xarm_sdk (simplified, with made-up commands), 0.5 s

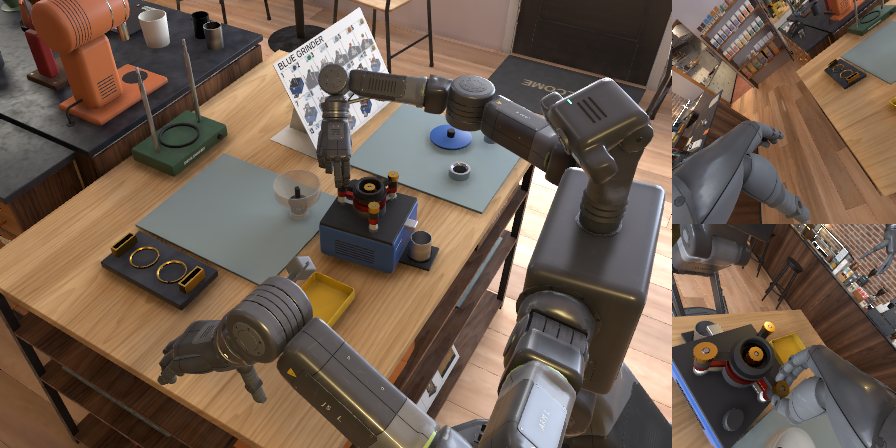R 562 -212 185, 1 0 -100, -42 91 0, 17, tips 16 32 124, 23 63 125, 6 64 125, -10 42 56, -22 41 51. L 399 487 409, 0 0 -100, -100 0 0, 96, tips 15 12 123, 21 -106 124, 4 -106 125, -13 -107 122, -28 -104 102. Base. Camera 27 858 1142, 34 -65 -68, -90 -44 -2
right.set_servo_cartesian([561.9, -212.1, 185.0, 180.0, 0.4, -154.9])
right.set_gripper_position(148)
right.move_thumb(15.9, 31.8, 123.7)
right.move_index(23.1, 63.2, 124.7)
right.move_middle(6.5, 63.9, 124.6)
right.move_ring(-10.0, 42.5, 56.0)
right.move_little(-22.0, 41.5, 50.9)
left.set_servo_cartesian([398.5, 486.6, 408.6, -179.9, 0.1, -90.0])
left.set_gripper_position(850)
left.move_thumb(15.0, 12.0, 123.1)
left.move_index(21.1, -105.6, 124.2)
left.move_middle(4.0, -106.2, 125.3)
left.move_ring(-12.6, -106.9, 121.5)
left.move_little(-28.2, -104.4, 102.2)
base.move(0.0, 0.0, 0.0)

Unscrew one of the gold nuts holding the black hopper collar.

right.set_servo_cartesian([561.4, -210.9, 185.0, 180.0, -0.1, -142.5])
right.set_gripper_position(18)
right.move_thumb(14.8, 45.2, 119.5)
right.move_index(22.3, 57.6, 123.1)
right.move_middle(6.2, 58.2, 122.1)
right.move_ring(-10.1, 42.7, 55.8)
right.move_little(-21.5, 41.5, 51.1)
left.set_servo_cartesian([398.9, 486.9, 408.3, -179.9, 0.1, -90.0])
base.move(0.0, -0.1, 0.0)
